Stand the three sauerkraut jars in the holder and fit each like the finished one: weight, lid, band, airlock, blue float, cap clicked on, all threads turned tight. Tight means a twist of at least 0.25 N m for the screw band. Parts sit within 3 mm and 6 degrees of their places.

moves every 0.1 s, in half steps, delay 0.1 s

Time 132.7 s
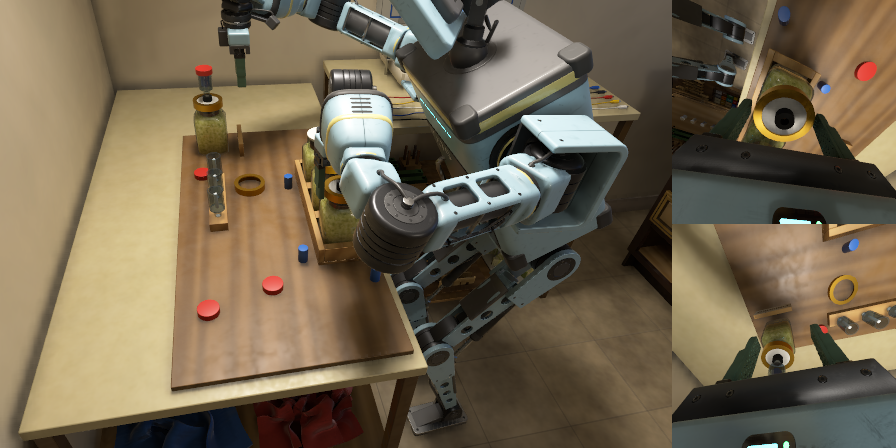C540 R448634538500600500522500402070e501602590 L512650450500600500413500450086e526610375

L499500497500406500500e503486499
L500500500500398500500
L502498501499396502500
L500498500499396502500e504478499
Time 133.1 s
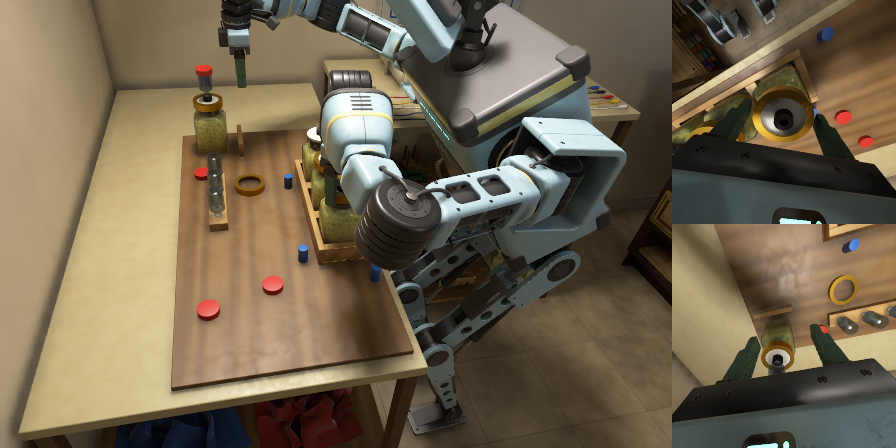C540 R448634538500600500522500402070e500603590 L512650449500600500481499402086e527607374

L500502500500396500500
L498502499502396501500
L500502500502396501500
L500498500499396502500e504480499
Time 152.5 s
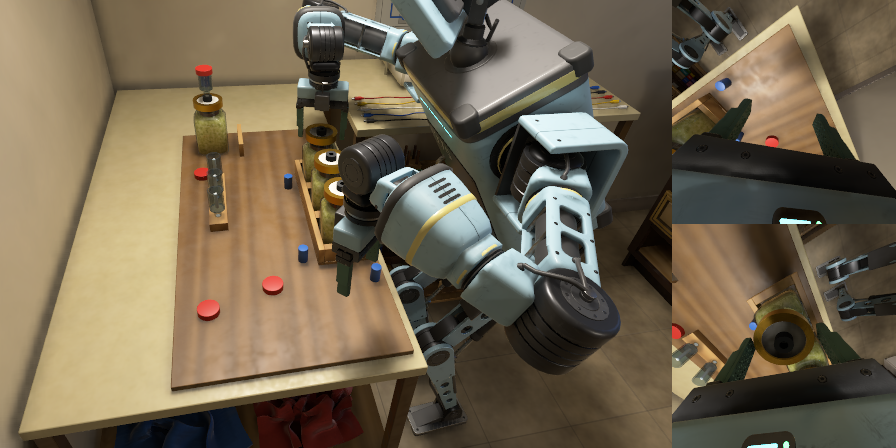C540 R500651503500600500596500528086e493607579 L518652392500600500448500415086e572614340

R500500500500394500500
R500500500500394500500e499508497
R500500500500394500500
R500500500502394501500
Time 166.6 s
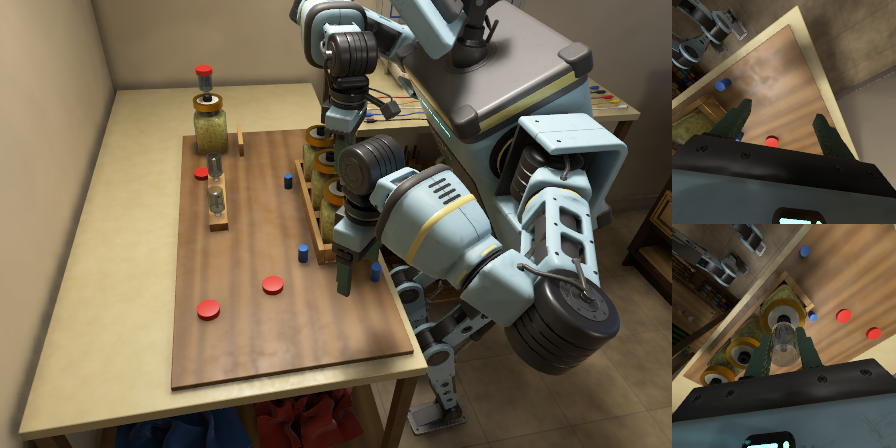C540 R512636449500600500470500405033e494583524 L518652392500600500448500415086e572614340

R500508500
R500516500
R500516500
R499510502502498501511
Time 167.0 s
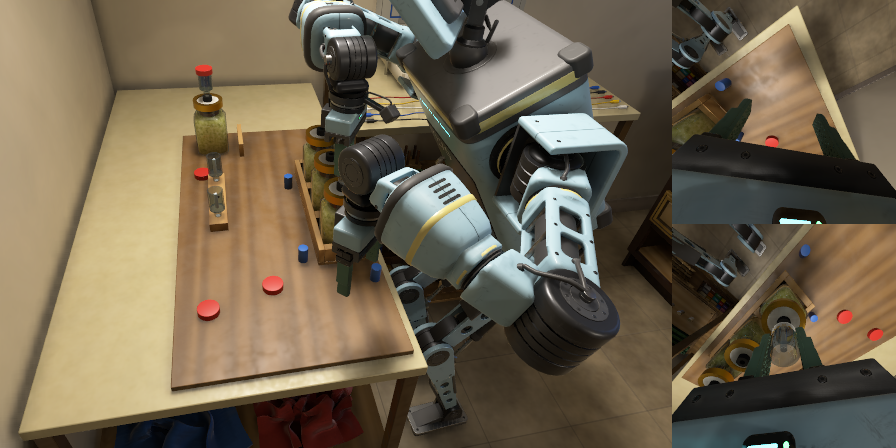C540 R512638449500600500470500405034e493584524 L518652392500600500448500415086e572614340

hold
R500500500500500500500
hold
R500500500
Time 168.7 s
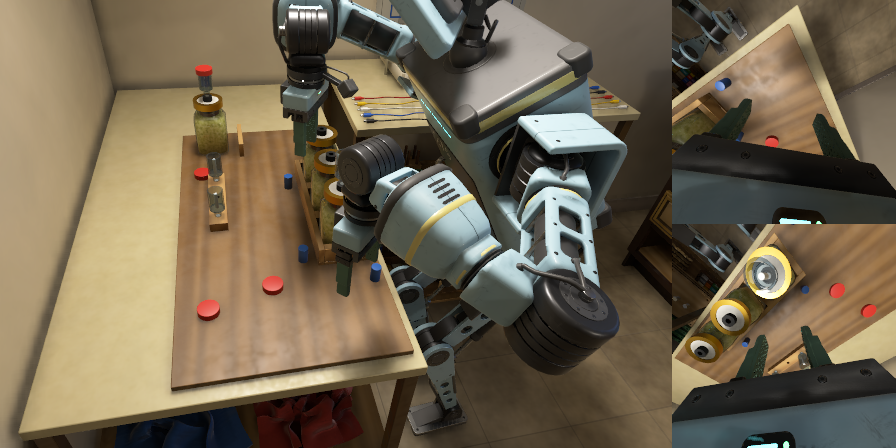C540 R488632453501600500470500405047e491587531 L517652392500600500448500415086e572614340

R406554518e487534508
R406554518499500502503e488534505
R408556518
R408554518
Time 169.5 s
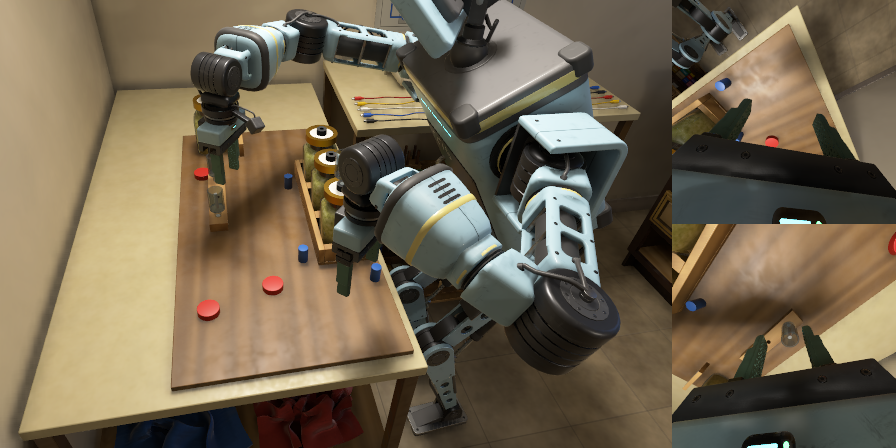C540 R447656461501600500470500405050e487604528 L518652392500600500448500415086e572614340

R476518503
R494514500
hold
hold
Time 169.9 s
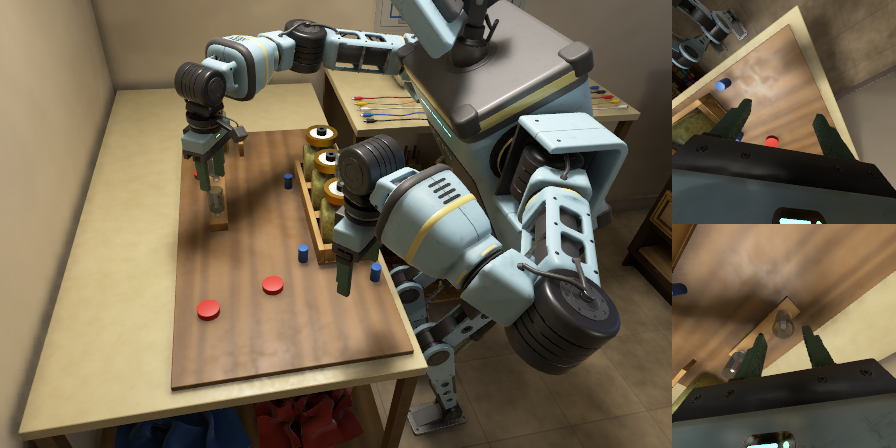C540 R444660462500600500470500404050e487606526 L518652392500600500448500415086e572614340

hold
R500500500
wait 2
R503518499
R503538499e497512501
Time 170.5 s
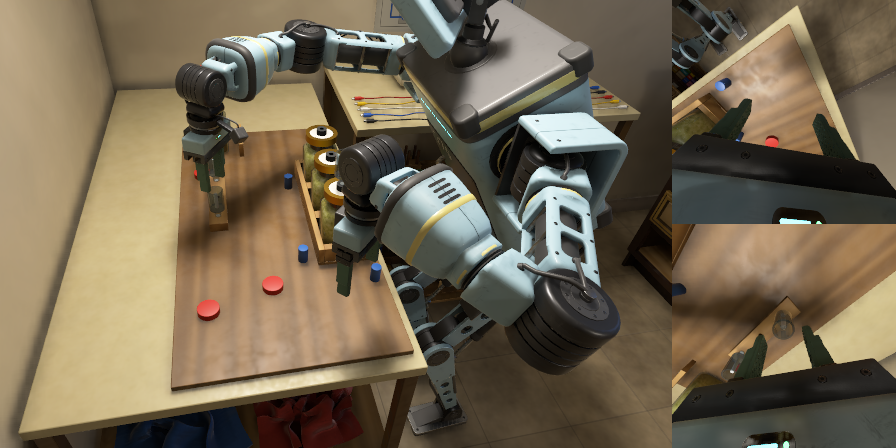C540 R444661461500600500470500404050e487606526 L518652392500600500448500415086e572614340

R500552500
R500554500
R500546500
R500532500
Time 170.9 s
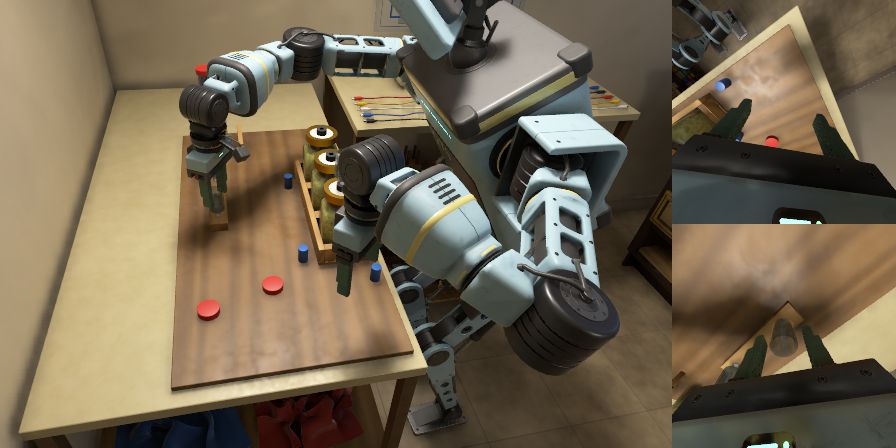C540 R444672461500600500470500405050e486611527 L518652392500600500448500415086e572614340

R500516500
hold
hold
R500500500500500500469
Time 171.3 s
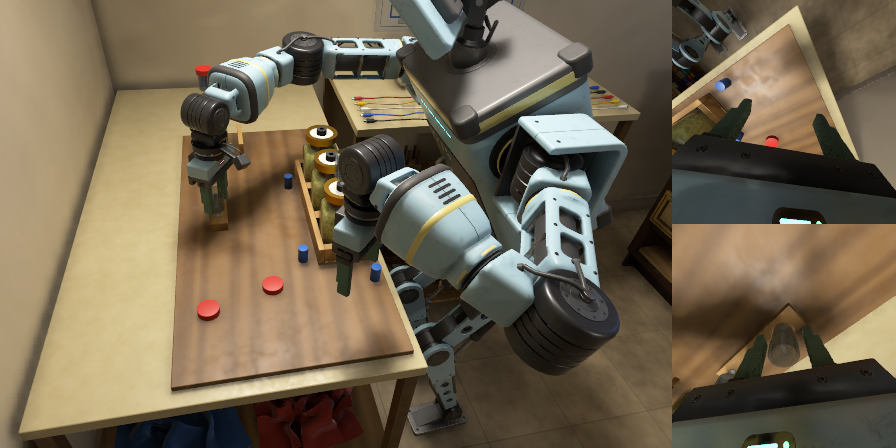C540 R444674462500600500470500404050e486613527 L518652392500600500448500415086e572614340

hold
hold
hold
hold
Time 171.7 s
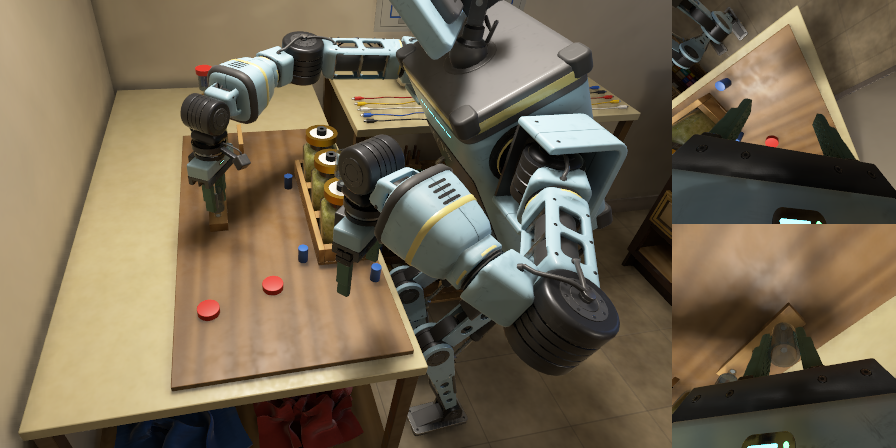C540 R444674462500600500470500405033e486613527 L518652392500600500448500415086e572614340

hold
R500482500
R502464501
R512446502
R527434507e500456521
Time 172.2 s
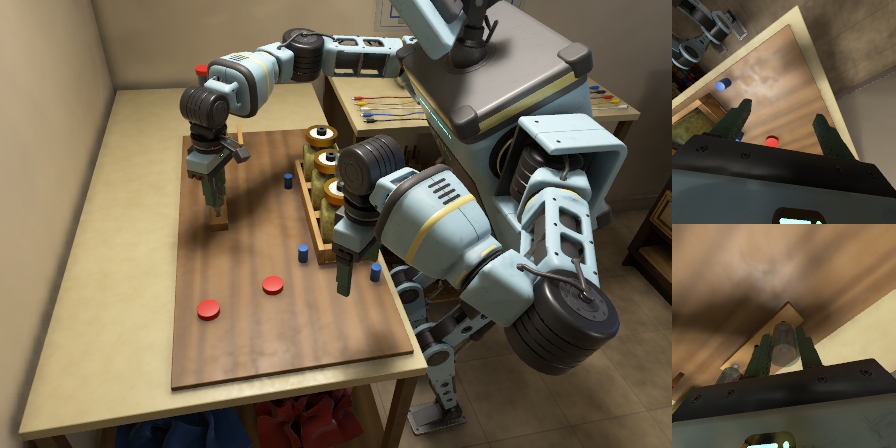C540 R445667462500600500470500404033e486609528 L518652392500600500448500415086e572614340

R551432512
R570440517
R580444518
R584444519
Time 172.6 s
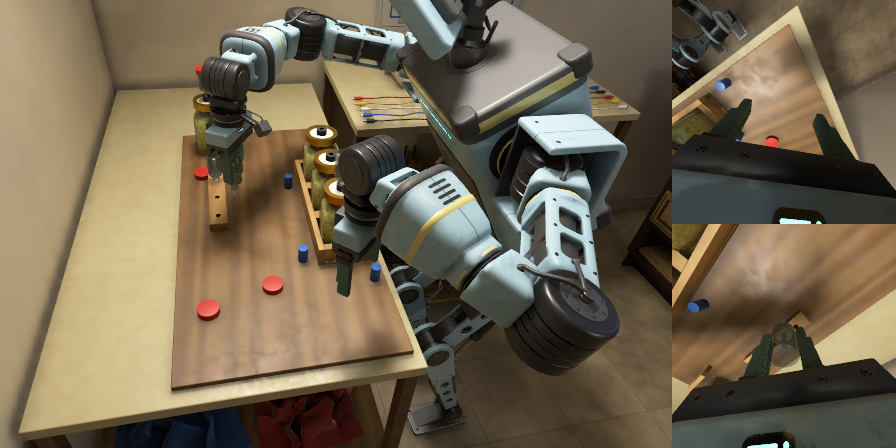C540 R461652466499600500470500404033e486600538 L518652392500600500448500415086e572615340

R585444517e508462540
R587446518e510458533
R584448519e512462529
R586448520e512466527
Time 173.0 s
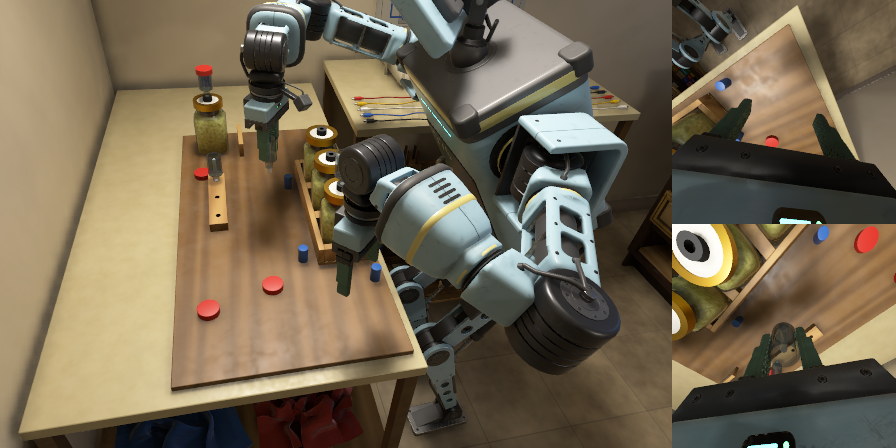C540 R478641469499600500470500405033e489591546 L518652392500600500448500415086e572614340

R587448518e514464521
R585448517
R580454518
R577460517
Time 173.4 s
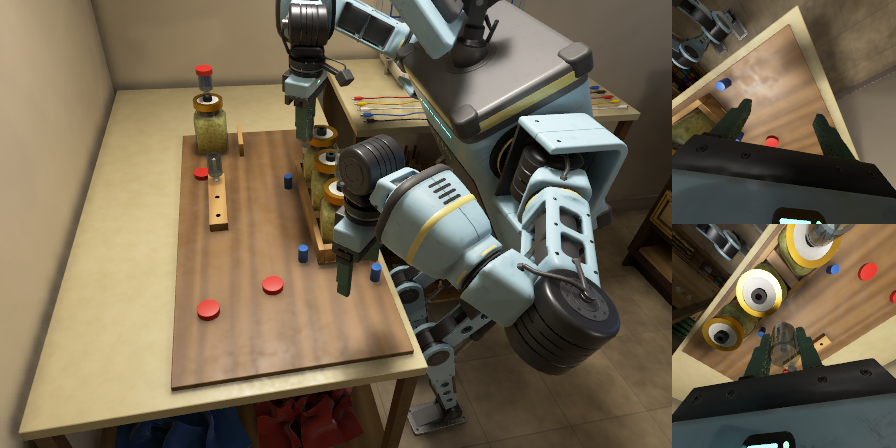C540 R498629474499600500470500405033e492584551 L518652392500600500448500415086e572614340

R561476514
R544492508
R522510503
R506522500
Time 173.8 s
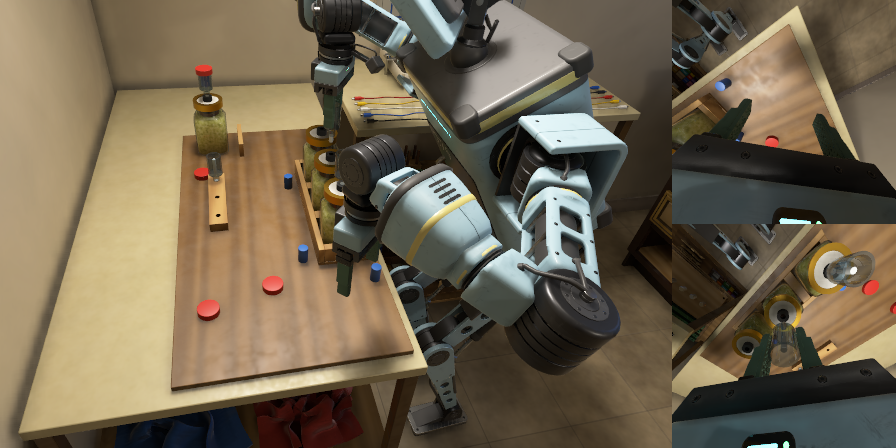C540 R506628476500600500470500405033e493581552 L518652392500600500448500415086e572614340

R500520500
R498512499
hold
R500502500
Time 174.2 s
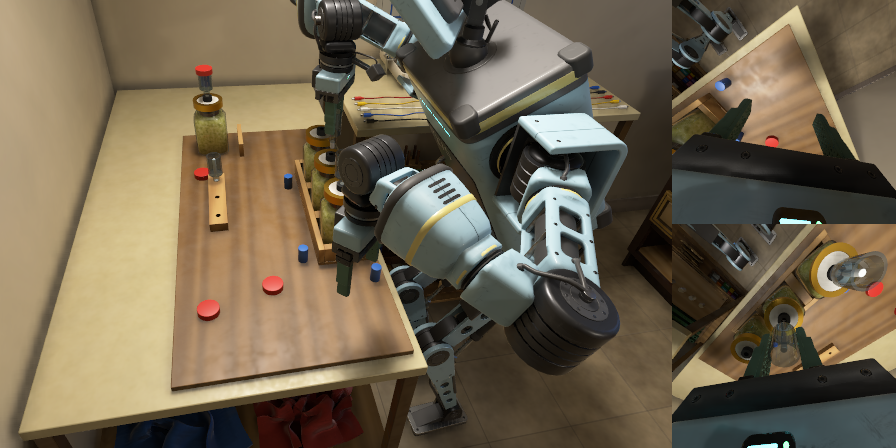C540 R506631476500600500470500405033e492583552 L518652392500600500448500415086e572614340

hold
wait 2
R500506500
R497512501
R497516501
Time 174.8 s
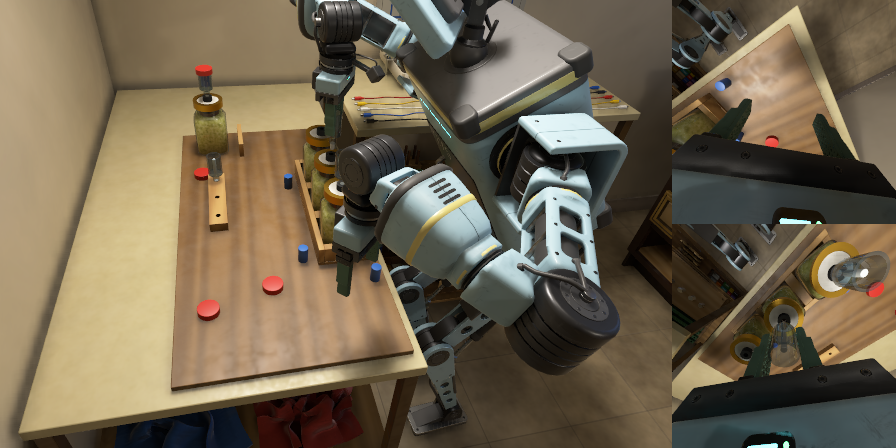C540 R506633476500600500470500405033e492584552 L518652392500600500448500415086e572614340

R500518500e499502502
R500514500
R500510500
hold
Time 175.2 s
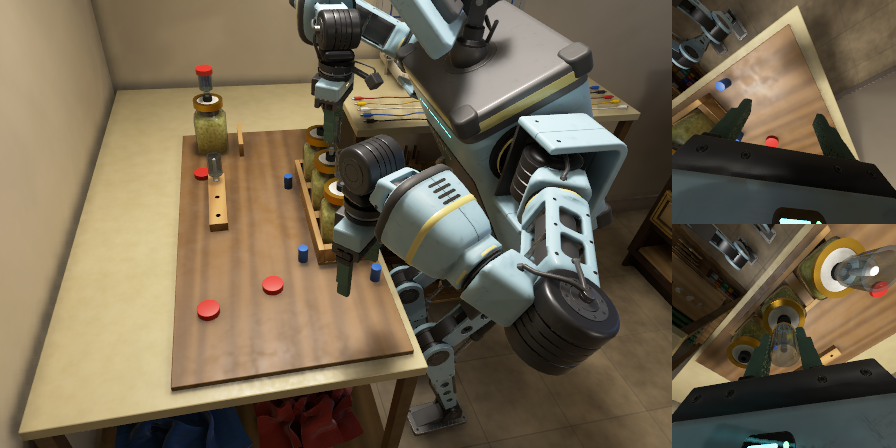C540 R506635476500600500470500405033e492584552 L518652392500600500448500415086e572614340

hold
hold
R500508500
R498516499
R498514499
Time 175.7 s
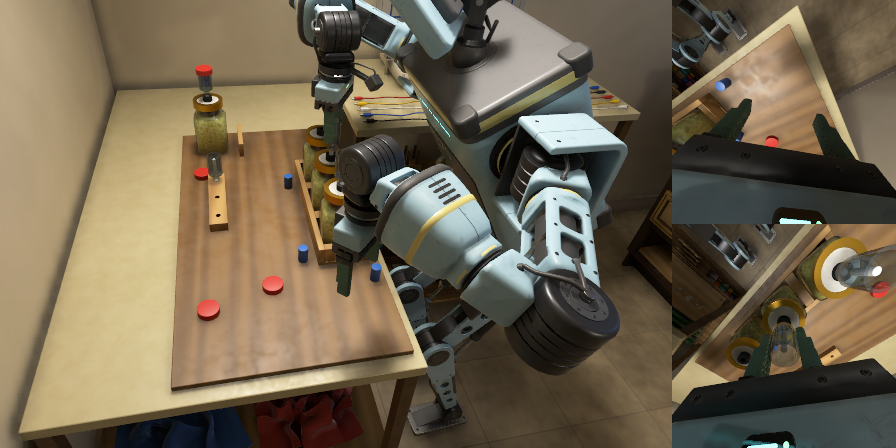C540 R506637476500600500470500405033e491585552 L518652392500600500448500415086e572614340

R500510500500500500511
hold
hold
hold
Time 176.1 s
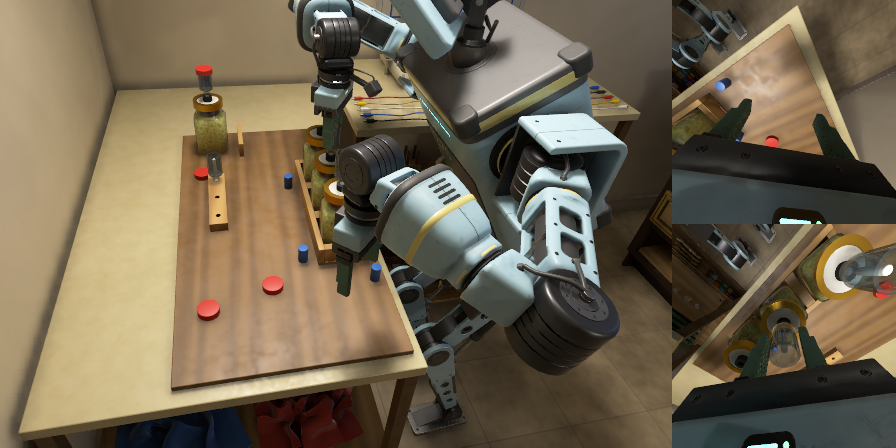C540 R506639476500600500470500405044e491586552 L518652392500600500448500415086e572614340

hold
hold
R500478500
R500454500
R502430501
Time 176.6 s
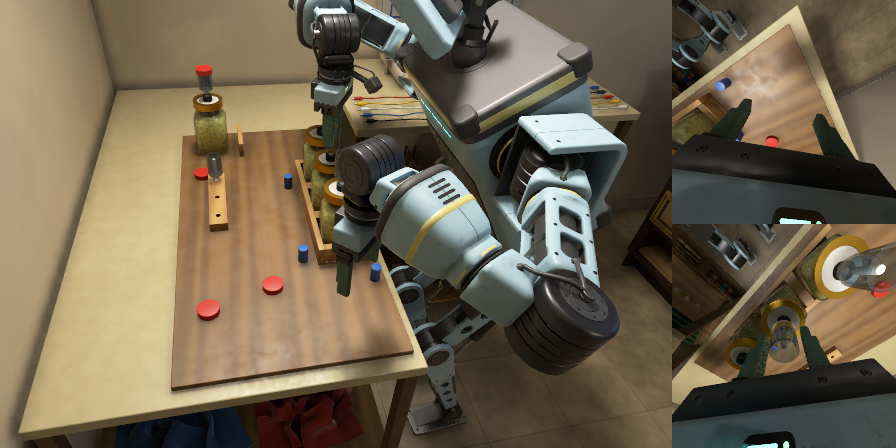C540 R506632476500600500470500405044e492584552 L518652392500600500448500415086e572614340

R495422503
R465452512
R431496519e499510523
R412526526
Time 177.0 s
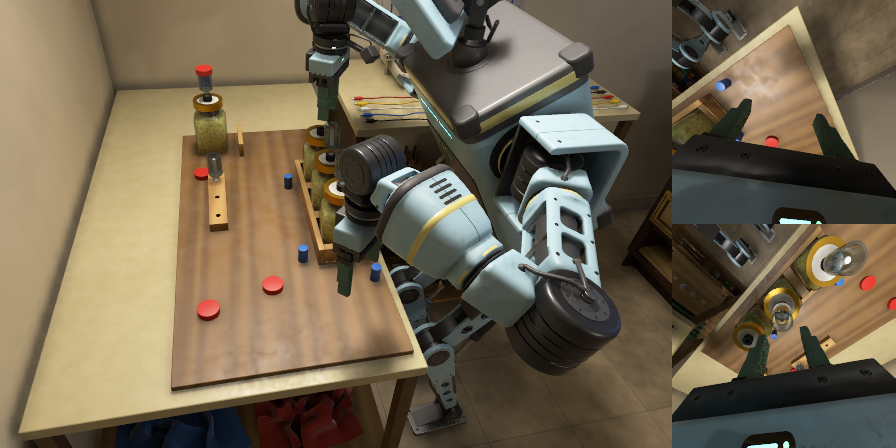C540 R495624479500600500470500405044e493581555 L518652392500600500448500415086e572614340

R409540527500502500503
R414546527
R414548525
R414550525
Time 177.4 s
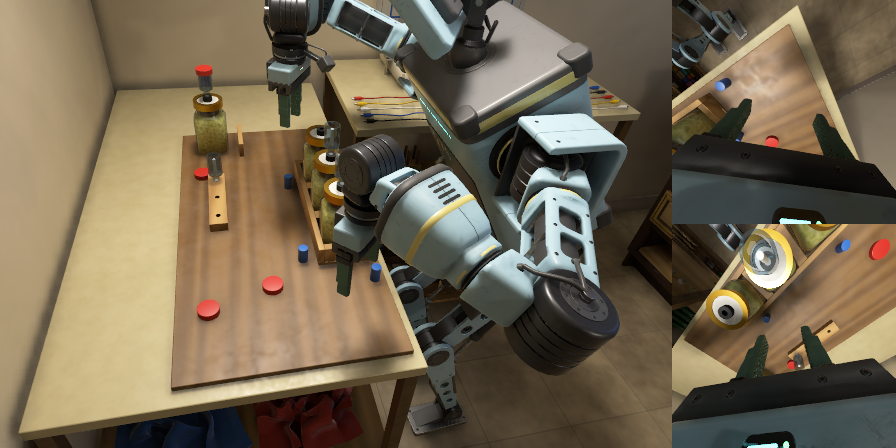C540 R476635484500600500469500405047e491590560 L518652392500600500448500415086e572614340

R414550525e492530510
R414550525e494526506
R416550525e492528499
R416550525500500500503e491530495
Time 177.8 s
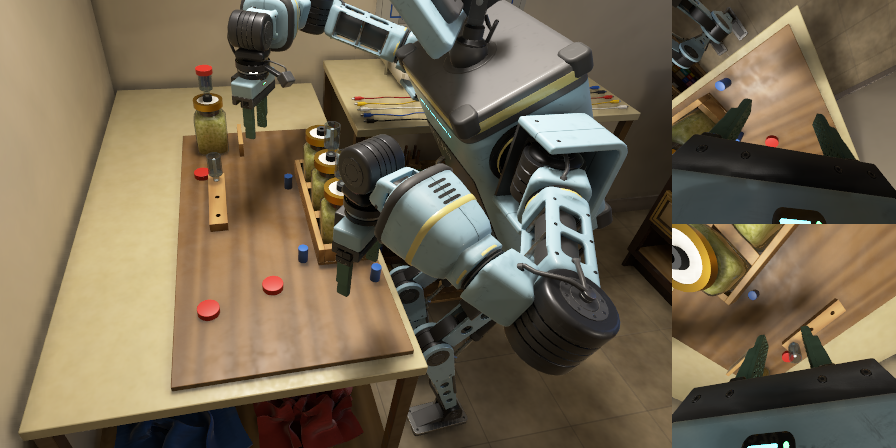C540 R460645489501600500470500405047e489597561 L518652392500600500448500415086e572614340

R416548525
R419546522
R426542520
R442532517501500503500
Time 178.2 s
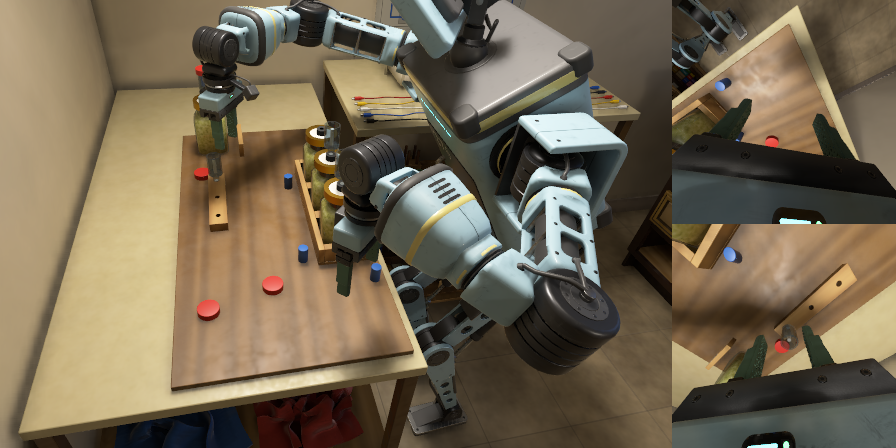C540 R440656495501600500470501405050e487603557 L518652392500600500448500415086e572614340

R460524512
R480516504
R494512500
R501506498
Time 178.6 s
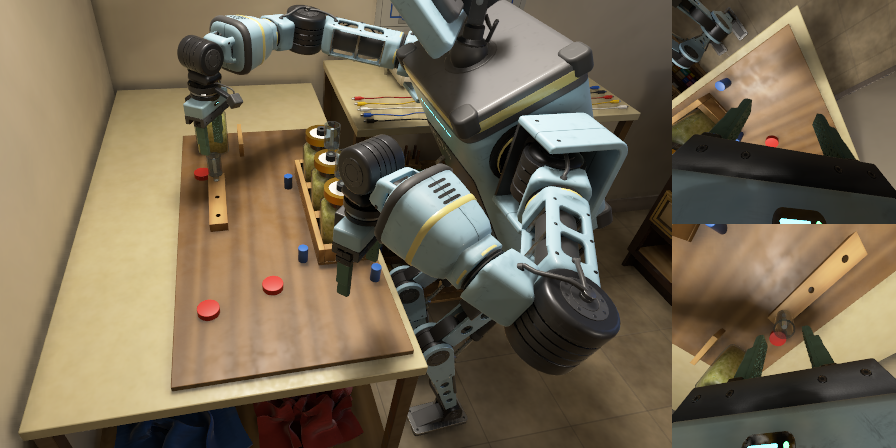C540 R436659496500600500470501405050e486606555 L518652392500600500448500415086e572614340

hold
R500500500
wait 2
R500518500
R500538500
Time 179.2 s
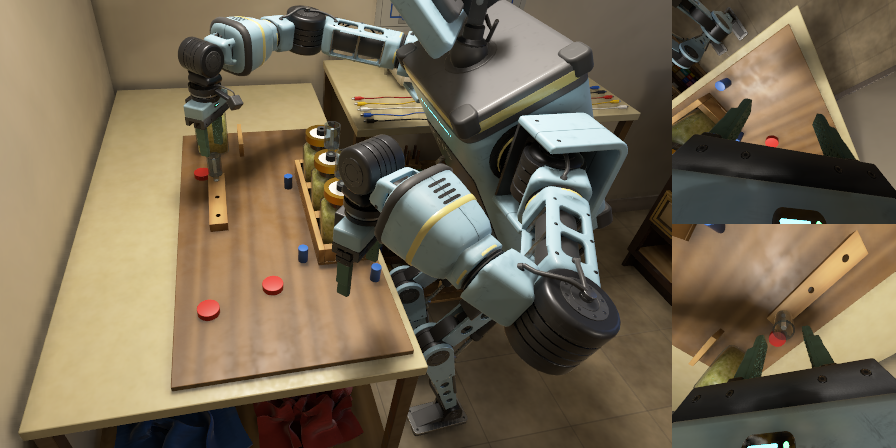C540 R436661496500600500470500405050e486607555 L518652392500600500448500415086e572614340

R499552502e497518501
R499554502
R500546500
R500532500
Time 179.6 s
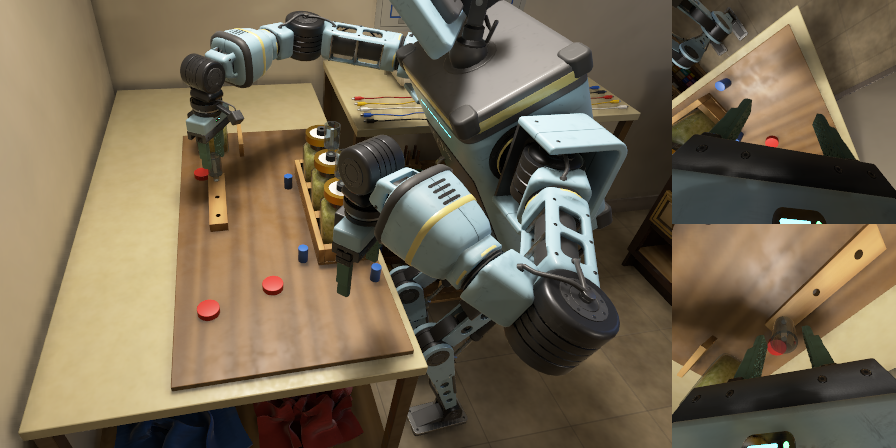C540 R436671496500600500470501405050e486612556 L518652392500600500448500415086e572614340

R500516500
R500506500
hold
R500500500500500500469
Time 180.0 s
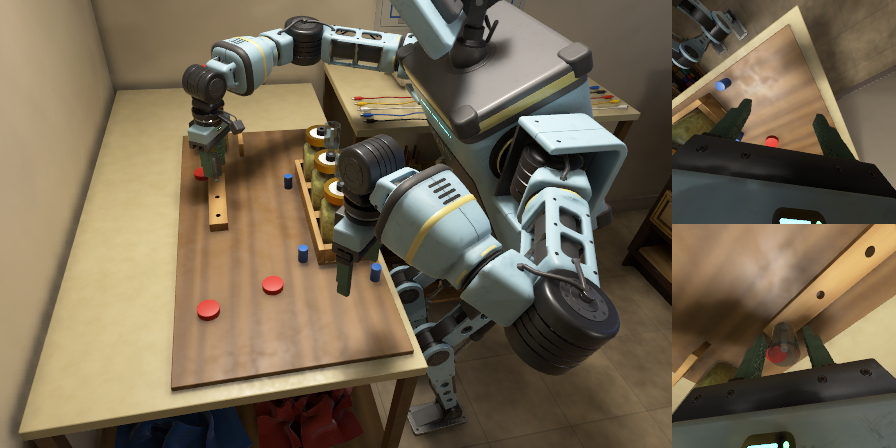C540 R436674496500600500470500405050e486613556 L518652392500600500448500415086e572614340

hold
hold
hold
hold
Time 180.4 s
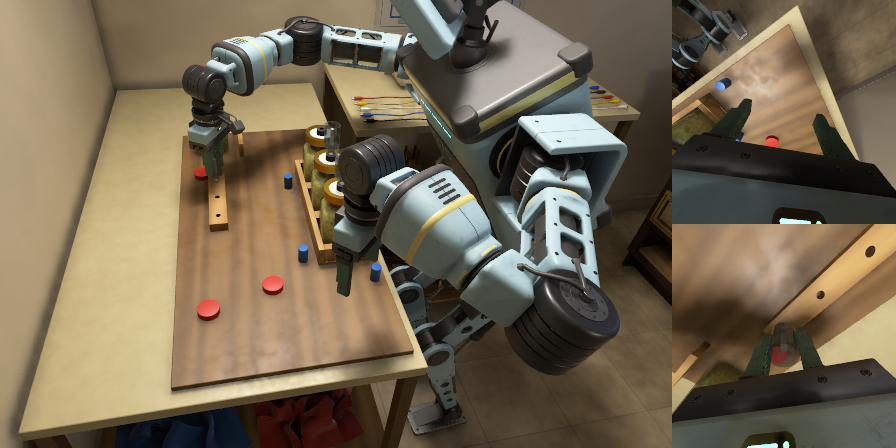C540 R436674496500600500470500405033e486613556 L518652392500600500448500415086e572614340

hold
R500482500
R503464499
R513446500
R527434502
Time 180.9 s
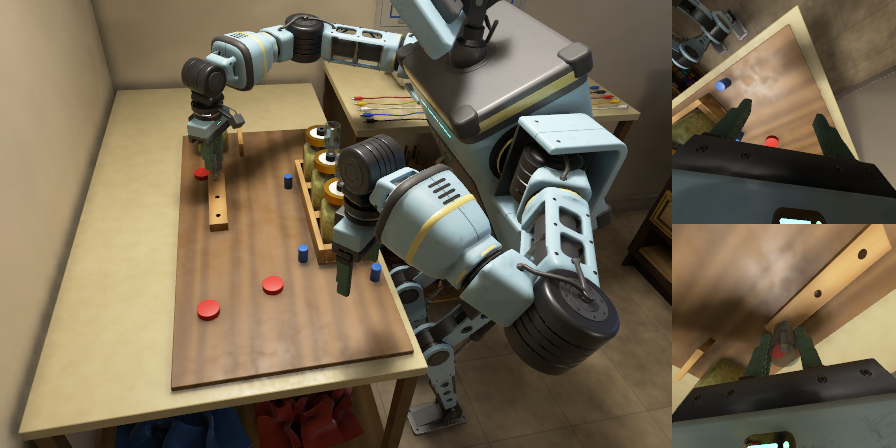C540 R437667496500600500470500405033e486610556 L518652392500600500448500415086e572614340

R553432507e511460537
R573438509e516462547
R584444508e518468548
R588446508e519468544
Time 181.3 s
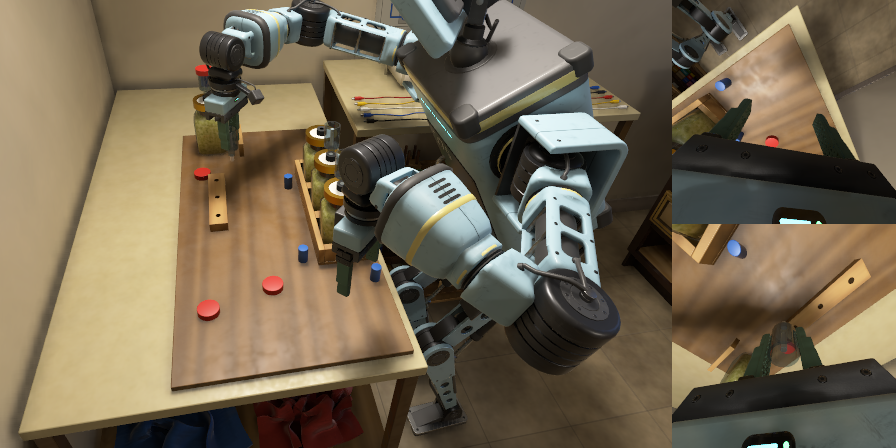C540 R454652498499600500470500405033e489602566 L518652393500600500448500415086e572614340

R588446508
R587446510
R587448510
R587448510
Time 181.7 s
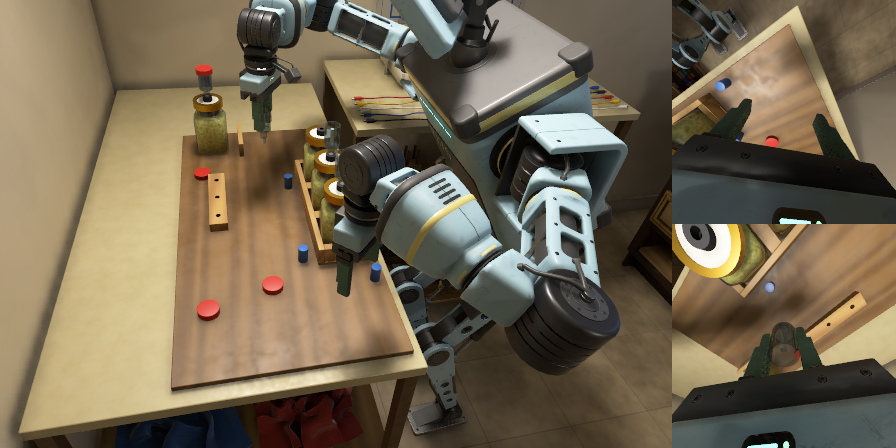C540 R471641500499600500470500405033e493596574 L518652392500600500448500415086e572614340

R588448508e520468523
R588450508e521464519
R584454508e520468517
R577460508
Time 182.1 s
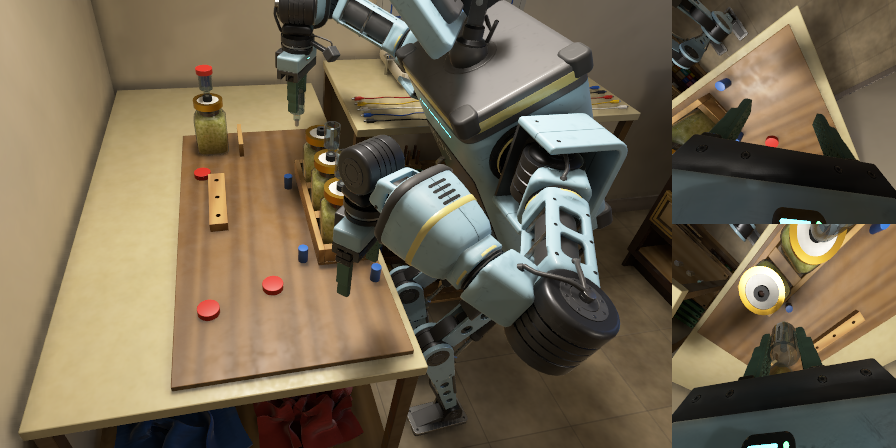C540 R490630502499600500469500405033e498589578 L518652392500600500448500415086e572614340

R563476506
R545494504
R523510501
R506520500
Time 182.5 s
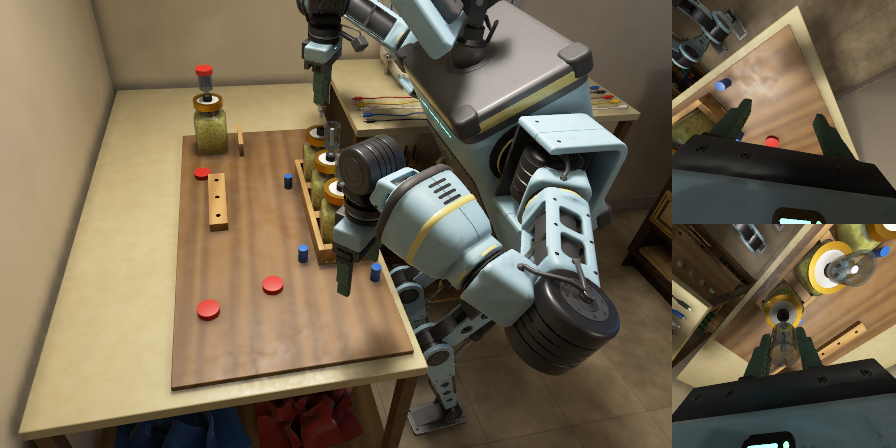C540 R500629503500600501469501405033e499586579 L518652392500600500448500415086e572614340

R500520500
R498512499
hold
hold
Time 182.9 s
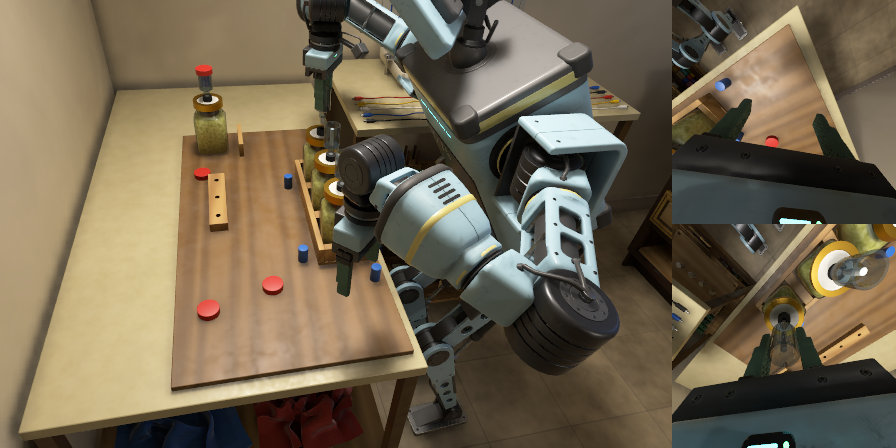C540 R500631503500600501469500405033e499588580 L518652392500600500448500415086e572614340

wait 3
R500506500
R500512500
R500518500
R500518500
